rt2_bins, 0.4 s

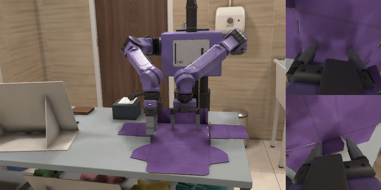R 689 -134 46, 20 0 -98, 98 2 20, 76. L 569 -6 16, 0 2 -100, 2 -100 -2, 94. Base. Camera 1769 61 493, -94 -20 -26, -19 98 -4

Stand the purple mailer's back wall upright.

0 118 128 126 128 128 128 50 129 128 124 128 128 128 0 128 128 128
